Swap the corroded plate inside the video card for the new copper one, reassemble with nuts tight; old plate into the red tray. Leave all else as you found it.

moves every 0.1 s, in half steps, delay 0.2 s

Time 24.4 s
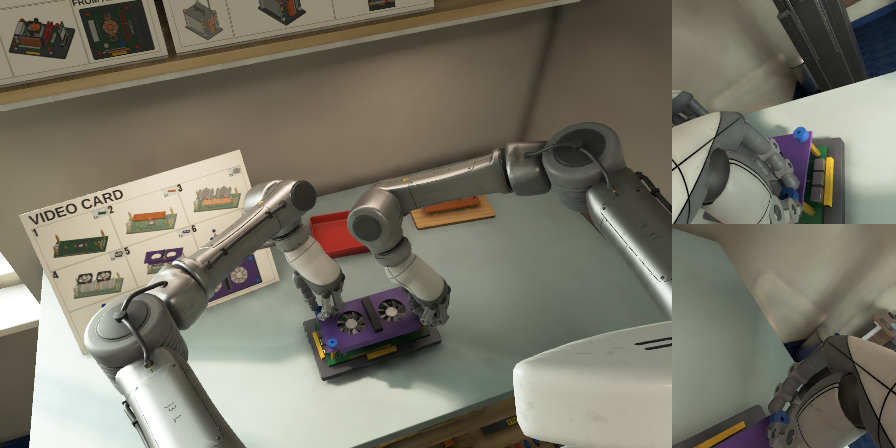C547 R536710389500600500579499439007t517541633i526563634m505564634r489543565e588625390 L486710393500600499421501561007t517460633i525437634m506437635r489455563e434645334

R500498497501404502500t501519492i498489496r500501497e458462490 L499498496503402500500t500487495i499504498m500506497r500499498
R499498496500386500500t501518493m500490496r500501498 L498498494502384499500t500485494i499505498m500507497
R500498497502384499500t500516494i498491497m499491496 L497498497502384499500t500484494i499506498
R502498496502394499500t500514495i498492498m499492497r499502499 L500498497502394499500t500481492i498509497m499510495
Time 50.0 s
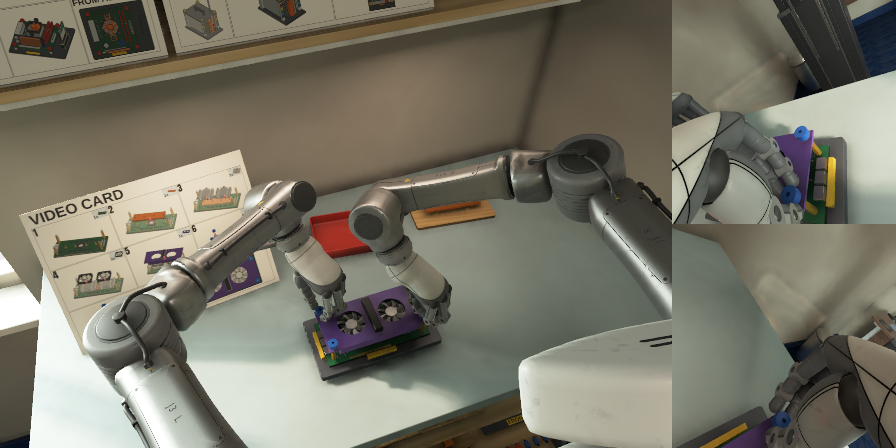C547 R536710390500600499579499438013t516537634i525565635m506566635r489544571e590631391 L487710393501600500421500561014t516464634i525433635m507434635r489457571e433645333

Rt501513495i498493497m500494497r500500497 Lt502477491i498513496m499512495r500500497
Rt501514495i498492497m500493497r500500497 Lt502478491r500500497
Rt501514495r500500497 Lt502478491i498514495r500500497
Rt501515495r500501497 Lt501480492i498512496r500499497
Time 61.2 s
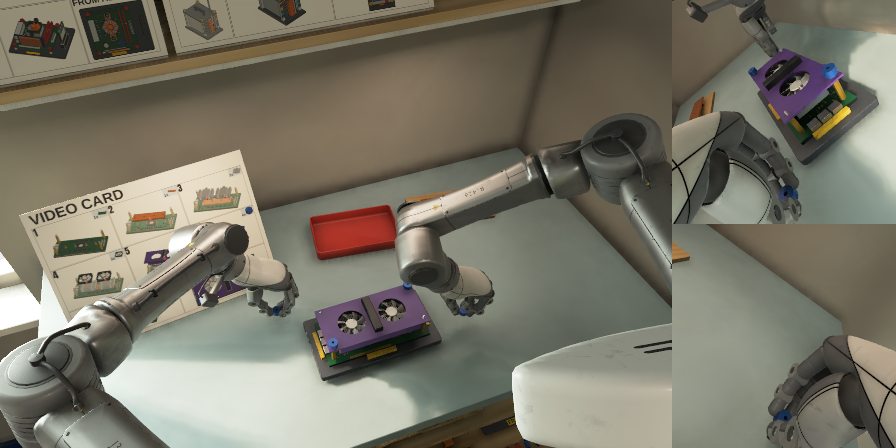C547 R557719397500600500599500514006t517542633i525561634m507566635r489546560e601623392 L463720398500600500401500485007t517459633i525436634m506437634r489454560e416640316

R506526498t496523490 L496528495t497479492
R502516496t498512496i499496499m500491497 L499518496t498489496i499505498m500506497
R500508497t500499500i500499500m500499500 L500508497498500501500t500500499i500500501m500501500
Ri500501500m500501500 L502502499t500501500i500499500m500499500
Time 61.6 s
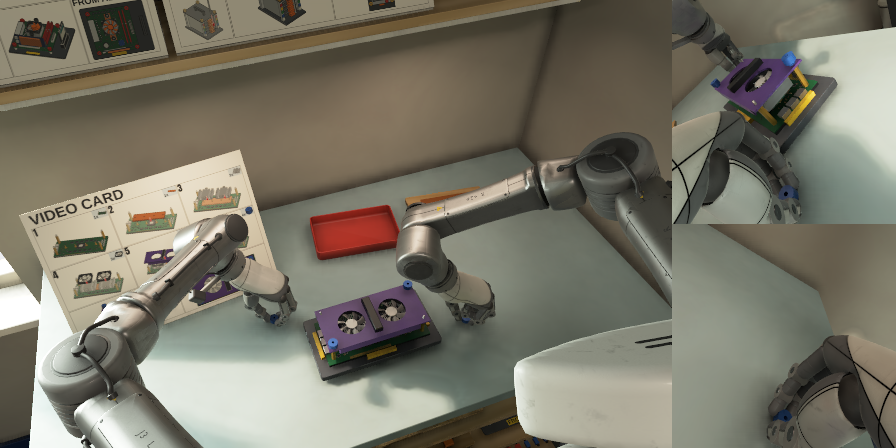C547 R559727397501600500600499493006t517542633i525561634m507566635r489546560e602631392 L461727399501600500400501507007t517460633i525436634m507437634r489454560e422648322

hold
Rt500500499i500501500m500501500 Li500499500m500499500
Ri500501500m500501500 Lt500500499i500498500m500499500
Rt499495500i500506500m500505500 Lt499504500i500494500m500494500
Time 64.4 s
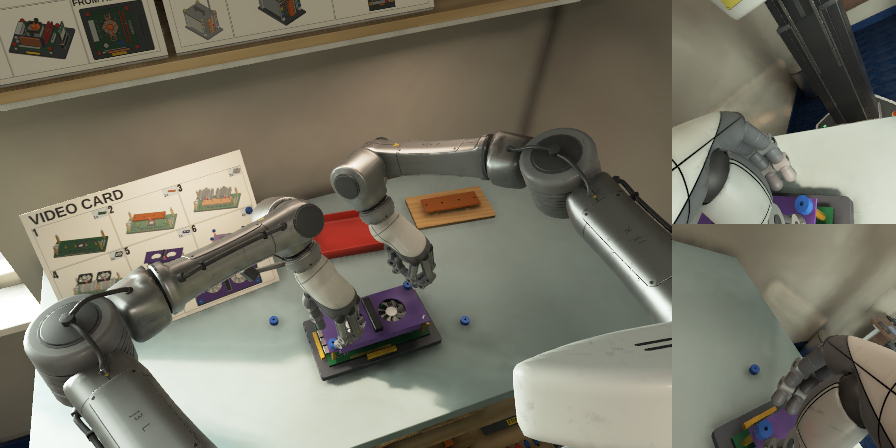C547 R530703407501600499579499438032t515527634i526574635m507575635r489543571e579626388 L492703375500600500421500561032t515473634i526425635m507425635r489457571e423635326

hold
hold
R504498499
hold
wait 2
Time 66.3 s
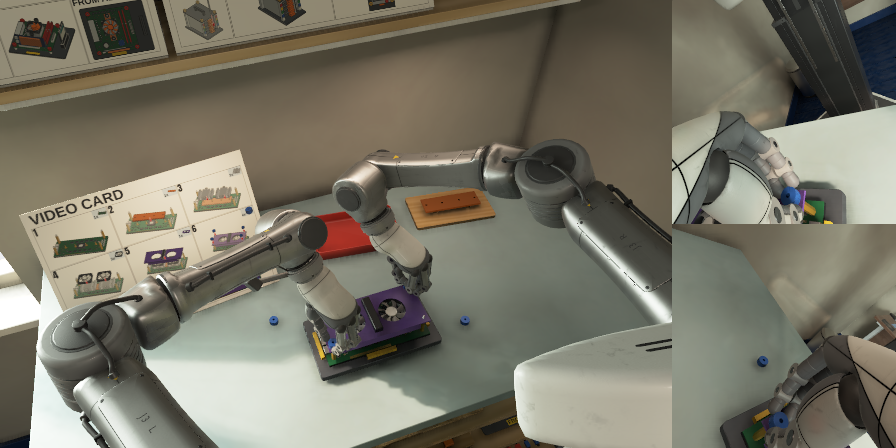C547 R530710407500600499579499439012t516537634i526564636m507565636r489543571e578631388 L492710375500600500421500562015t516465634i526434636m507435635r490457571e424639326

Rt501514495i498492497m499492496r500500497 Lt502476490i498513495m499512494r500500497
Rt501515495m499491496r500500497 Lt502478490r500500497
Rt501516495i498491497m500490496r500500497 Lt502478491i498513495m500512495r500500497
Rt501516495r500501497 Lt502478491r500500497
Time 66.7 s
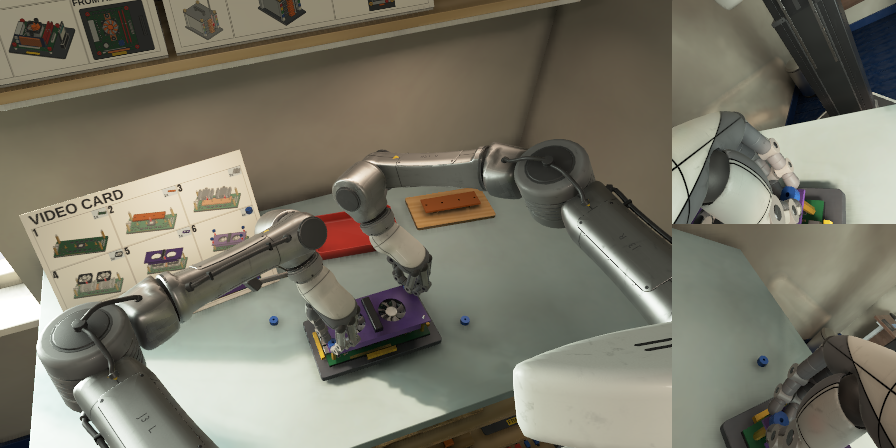C547 R530710407500600499579499439008t517539633i526563635m507565635r489543568e578631388 L492710375500600500421500562007t517460633i526435635m506437634r489457569e424640326

Rt501516495m500491497r500501497 L503496495t501478491r500500497
Rt501516494m499491496r500501497 Lt502477491r500499497
Rt501516494r500501497 Lt502477491r500499497
Rt501516494 Lt502477491i497512496r500499497
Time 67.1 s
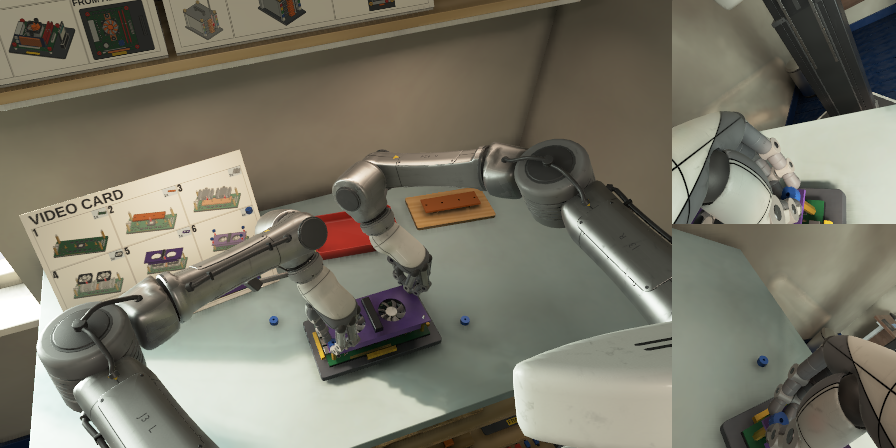C547 R530710407500600499579499439008t517539634i525562635m507564635r489544564e578631388 L493710375500600500421500561007t517460633i526436635m507438634r489457565e424640326

Rt500516494r500501499 Lt501477490
R503498497501474502500t500516494r500501499 L500498497500474500500t501477490r500499498e486496486
R502498496501426502500t500516494 L500498497500426500500t501477490
R501498494500396500500t500517493i499490496m500491496 L499498496500396500500t501478491m499511495r500498499
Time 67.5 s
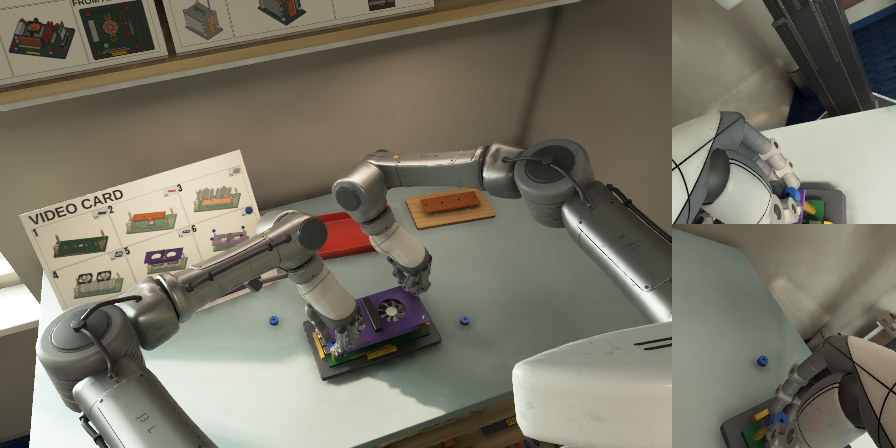C547 R530710408500600499579499439008t517539633i525562635m506564635r489545561e578631388 L493710375500600500421500561007t517460633i526436635m507438635r489455562e424640326

R499498496502392499500t501520492i498489496m500490496 L499498496503392500500t501478491m499510495e446478430
R502498496502400499500t501524490i498488495m500489495 L500498497503398500500t501479491
R503498497500408500500t501524490 L503498497502406499500t501479491
R503498497500414500500t501524490 L506498495502414499500t501479491e474542449
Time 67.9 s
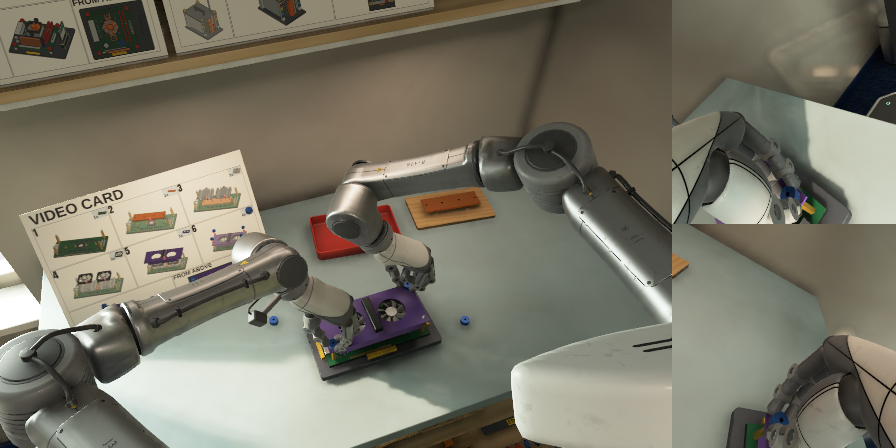C547 R530710407500600500600500502007t517539633i526562635m506563635r489546560e576621388 L492710374499600499400499499006t517459633i526436635m506438635r489453560e414636314

R503498497500414500500t501524490 L506500495502414499500t501478491
R503496497500406500500t501524490 L506498495503406500500t501477490m500510495
R506498498500400500500t501523491 L507498497503398500500t501477490m500511495
R506498498498394501500t501523491 L507498499503390500500t501477490
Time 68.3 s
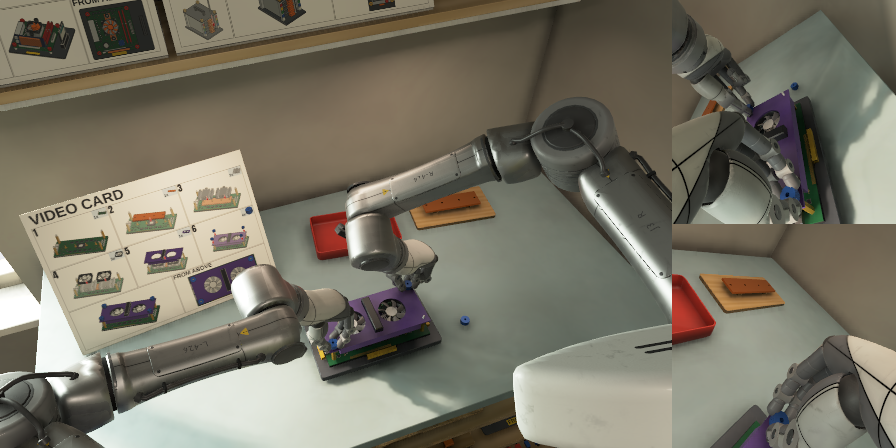C547 R530710407500600500576500565007t517539633i526561635m507563635r489546560e581612388 L492710374499600498423498436006t517460633i526436635m506438634r489453560e408642302

R506498498498388501500t501522491i497489496e574462502 L506498501504384502500t501477490
R507498499500384503500t500521491m499490495 L507498502503380503500t500477490
R507498499500388503500t500515495i498493498m500493497e580474497 L507498502501384502500t500484494i498509497m500507497
R506498501500404503500t500504499i500497499m500498499 L507498502500400503500t500495498i499502499m500502499e585554570
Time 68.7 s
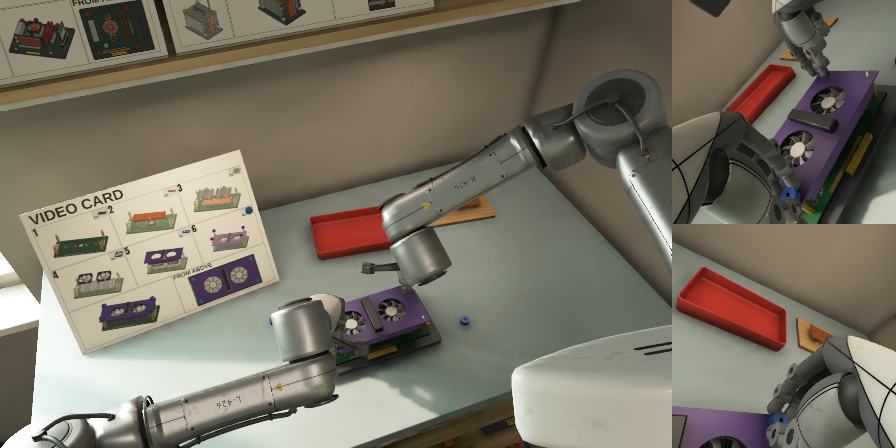C547 R530710407501600500504500600007t517539633i526562635m507563635r489546560e594602388 L493710373501600499495499400006t517460633i526437635m506438634r489453560e414664303

R504498499498418501500t500499500i500500499m501500500 L507498499498418504500t500499500i500499500m500499500e557478583
R503498500498430501500m500500499 L506498501498430504500t500500499i500499500e528396598
R503498500500458503500t500499500i500500499m500500499 L503498500501456504500t500501500i500499500m500500499e514404571
Rt500499500i500501500 L500496500500482503500i500499500
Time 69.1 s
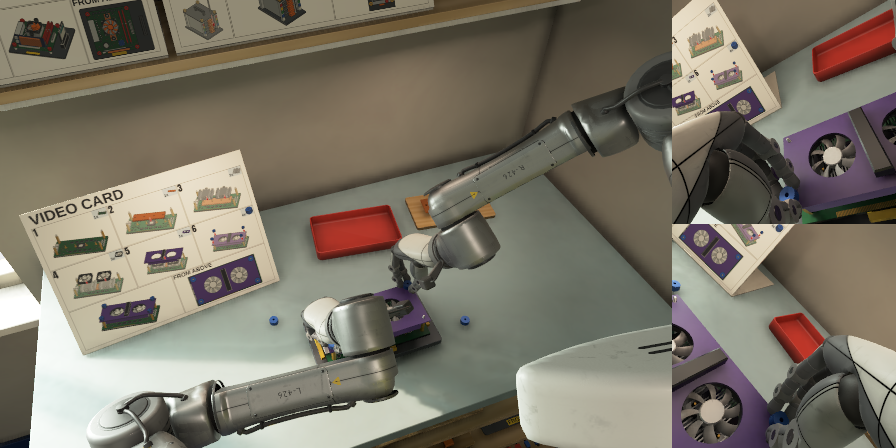C547 R531710406501600500434501575009t517538634i526563635m507565635r489546560e606596387 L493710374502600499565498424009t517461633i526435635m506436635r489453560e430672317

Rt500497500i500503500m500503500 Lt500502500i500496500m500498500
R500496497500510500500t499494500i500506500m500506500r500499504 L500496497498508501500t499505500i500495500m500494500r500502504
R500498497499548498500i499506500m500506500r500499506e505526509 L500496497500548500500t499506500m501493500r500501505
R499500498500590500500i499504501m500503501r500499506e483542514 L499498498500590500500m501496500r500501506
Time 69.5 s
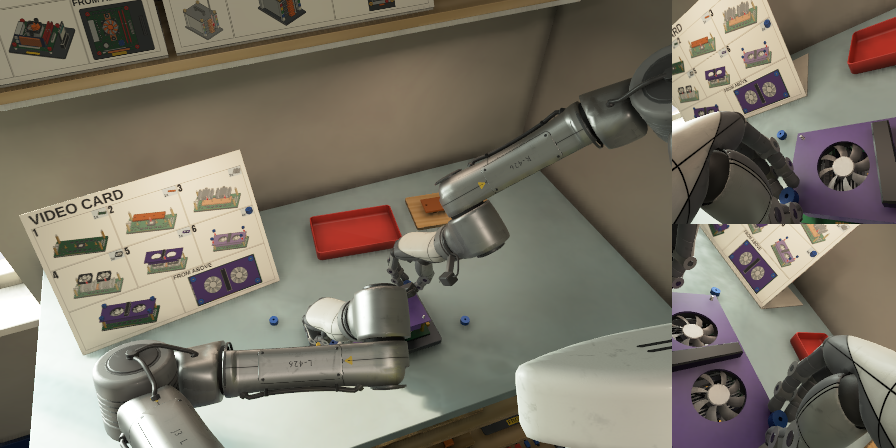C547 R531710407500600500421500561013t516536634i526566635m507566635r489546560e607593386 L494710374501600500579500439013t516463633i526434635m506435635r489453560e431661326

R496498498500612500500r500499506 L497498497500612500500t500502501r500501506e417432433
R495496497502618499500r500499505 L495498494502618499500m500501501r500501505
R495498497502618499500t500499501i500499500r500499504 L495498494500618497500r500502504e429430421
R497500497502618499500 L497498497500618497500r500501502e449422441
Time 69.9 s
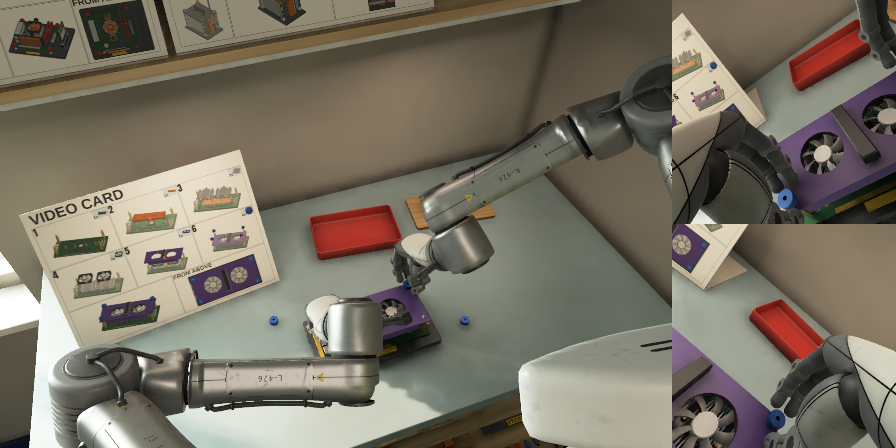C547 R531710407500600499466501594024t515531634i525571636m507571635r489545567e603600388 L494710374499600499533499406024t515469634i526430635m507429635r489455567e420650318

R499500498500614497500 L499496498499616496500
R500500500500610497500 L499496498499610496500
R502500499500586497500 L500494503501584494500e520384530
R503500497500554497500 L501492504502552496500
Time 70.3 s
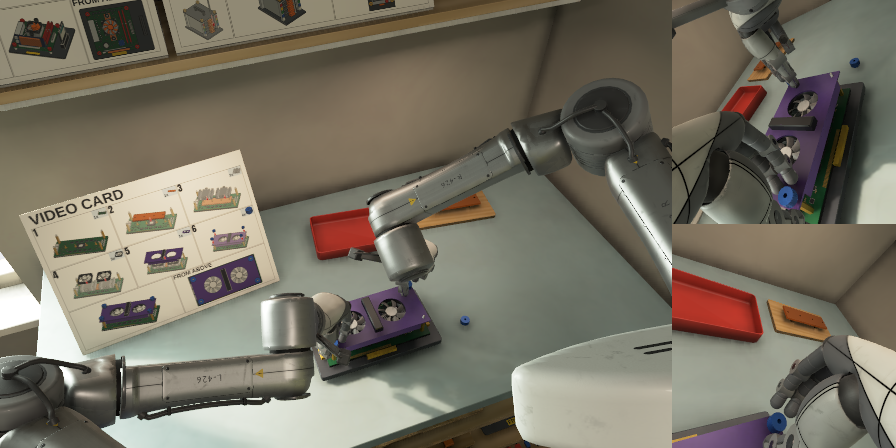C547 R530710407499600500552501586024t515530635i525571636m507571636r489544571e587608388 L493711373498600499447498415024t515469634i526430635m507429636r489457571e409633307

R503500497500536500500 L503494500500536497500
R500498497500530500500 L502498496499532498500
R500498497500530500500 L498498501498528501500e556420550
R502500499500532500500 L498498504500528503500e528474529
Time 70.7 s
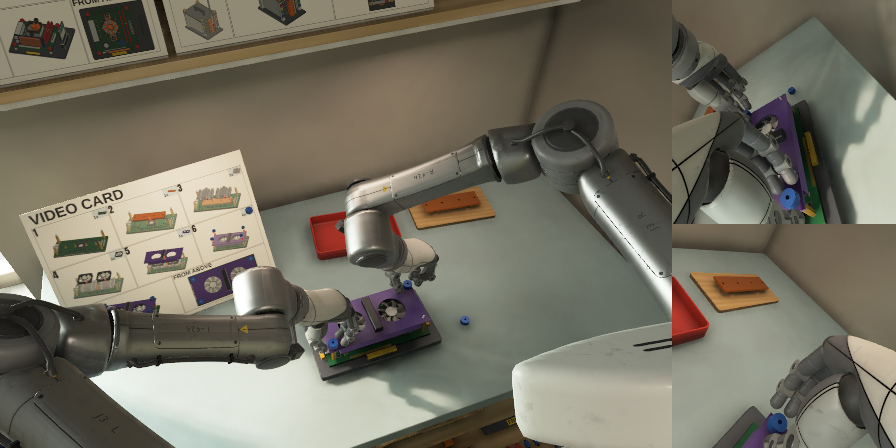C547 R530710407500600500586500552024t515530635i525570636m507571636r489544571e580615388 L493710374500600500414500449023t515469634i526430635m507430636r489457571e414613313

R503500500500532500500 L506498498500530503500
R502498499500538500500 L505498493498540501500
R502498499500560500500 L502498496498562501500
R503500500500580500500t500501500i500499500m500499500 L503498497498582501500t500499500m500501500e507580525
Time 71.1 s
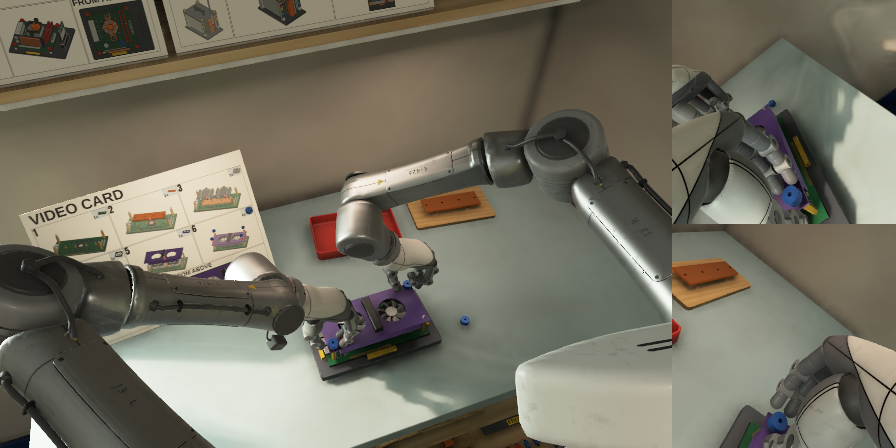C547 R530710407500600500596500529024t515530635i525570636m507571636r489544571e578618388 L492710374500600501405500469023t515469634i526430635m507430636r489457571e420606319

R504502502500596500500t501505500i500496500m500496500 L503500500497598500500t501496500i500503500m500504500
R504502502500606500500t501506500i500494500m500495500 L505500503497608500500t501495500i500504500m500506500e558552569
R504500502500584500500t501506500m500495500 L506498501498584501500t501495500i500504500m500505500
R504498499500538500500t500504499i500497499m500498499 L504498499497540503500i500504500
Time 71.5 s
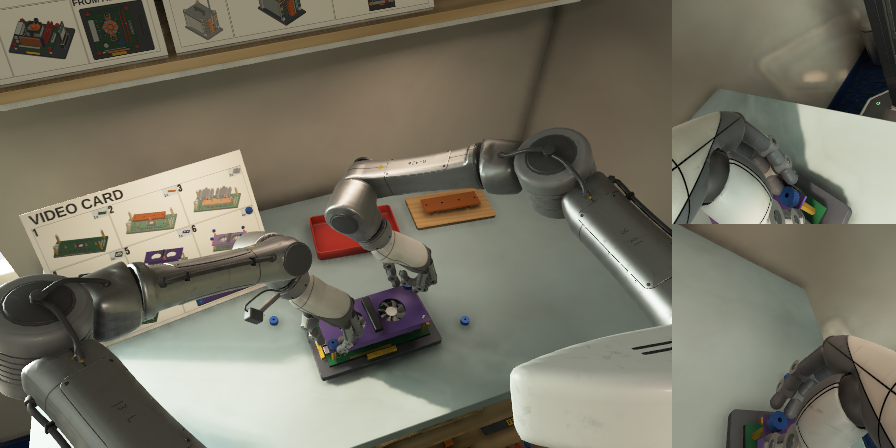C547 R530710407501600500596500472022t515532635i525569636m507570636r489544571e577627388 L492710374500600501404500527021t515468634i526430635m507431636r489457571e420621323

Rt501512496i499494498m500494497r500500498 Lt501493498i499503499m500504498
Rt500501500i500499500m500497500r500500501 Lt502483494i498508497m500508496r500500497
Rt500506498i500498499m500497499r500499500 Lt502476491i498511496m499511495
Rt501515495i499493498m499492497r500500498 Lt502478492r500500497
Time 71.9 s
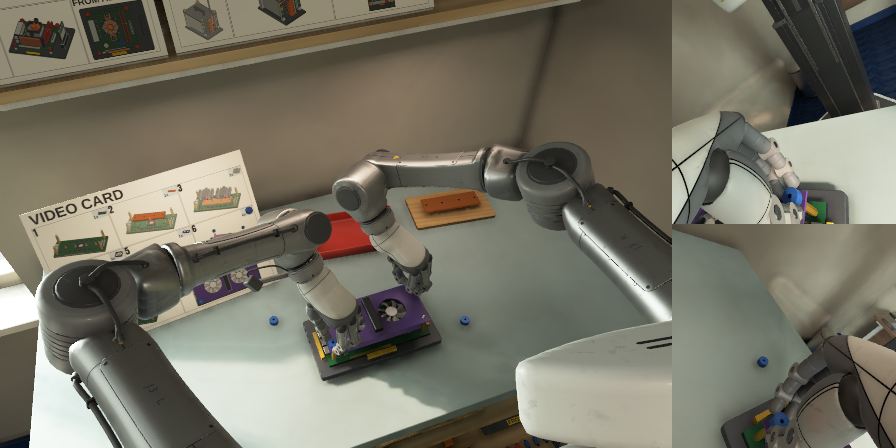C547 R530710408501600500579499438011t516538634i525563635m507566635r489544571e578632388 L493710375501600500421501562012t516463634i526435635m507436635r489457571e427625330

R503500497501488502500t502520492i498490496m499490495 L502498496501488502500t502477491i498512496m499510495r500500497
R503498497501446502500t501517494i498492498r500500497 L502498496501446502500t502479491m500508496r500500497
R502498496500406500500t501516495i499493498r500500497 L501498494500406500500t501482493i498509497m500503499r500500497e450472445
R499496493500398500500t501516494i499495498r500500497 L499498493502396499500t500485495i498508498m501499501r500499497
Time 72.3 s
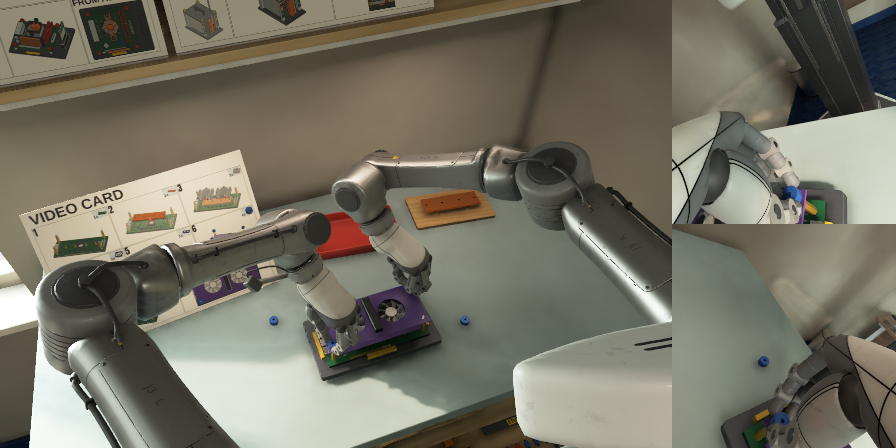C547 R530710408500600500581500441008t517540633i525562635m506565635r489544569e578631388 L493710375500600500419500559006t517460634i526435635m506441633r489457567e427624329

R501496494500406500500t501516494i499496498m500492497r500500497e493452498 L501498494503404500500t500487496i499507498m501498501r500499497e476436460
R503498495500422500500t500512496i499498499m501494498r500501497 L503498495502422499500t499491497i499507498r500499497
R505498496500446500500t500510497m501495498r500501497 L506498495502446499500t499494498i499506498m500498501
R505498496500464500500t500509497m500494497r500501497 L505500496502462499500t499496499i499504499m500497502r500499498
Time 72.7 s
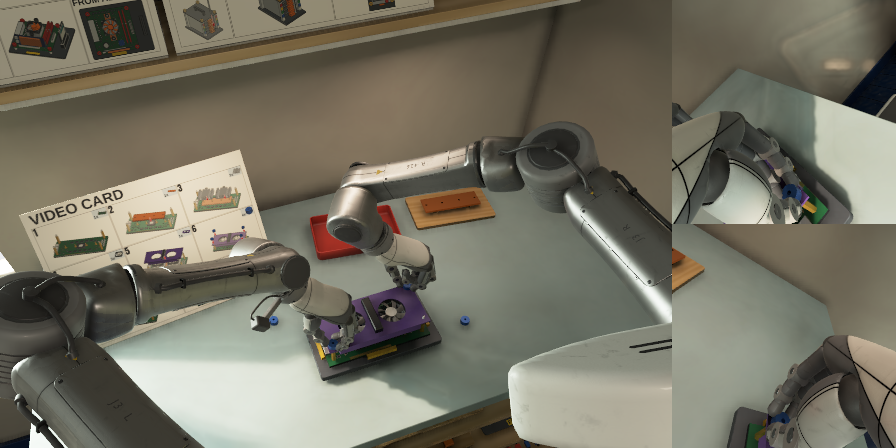C547 R530710407500600500600500509007t517540633i525561634m506565635r489543565e577621388 L492710375499600500400499491006t517460633i526434635m506441633r489456563e419614319

R503498497500468500500t500509497m500495498 L506498495502468499500t499497499i499503499r499498499e498492494
R503498497500468500500t499508497i500498499r500501498 L507498492499468498500t499496499i499504499r499499500e463550471
R502498496500470500500t499509497m500495498 L507500492500468497500t499496499m500499500r500500501e453578461
R503498497500468500500t499510497m500494498r500502499 L505500493502468499500t499496499i499502500r500501502e459576462
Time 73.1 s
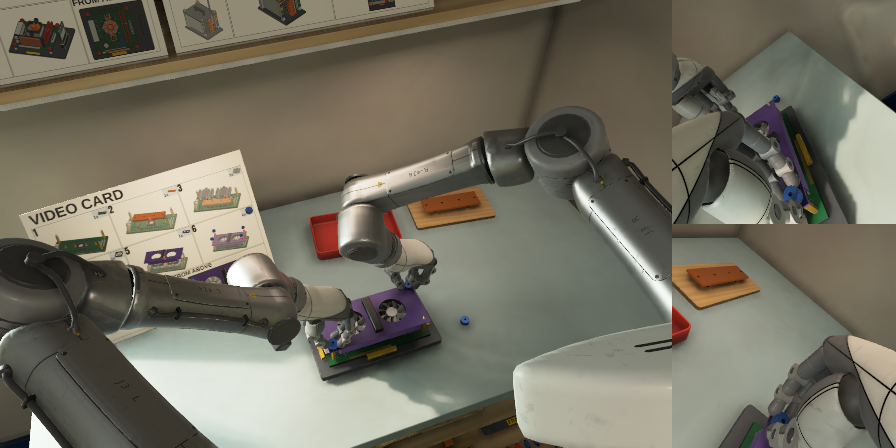C547 R530710407500600500591500542008t517539634i525561634m506565635r489545562e579616388 L492710375499600500409499459009t516462634i526435635m507438635r489454560e420604318

R504498499500458500500t499511496i499497499m500493497 L506500495502458499500t499494498i499503499m500501499e468588464
R506498498501432502500t499512496i499496499 L506500495500430500500t499494498m500503499e470616460
R506498498501406502500t499512496i499497499 L505500496501404502500t499494498e486624473
R506498498500390500500t500514495i499497499m500493497 L504498499503388500500t499491497i500503499m500505498
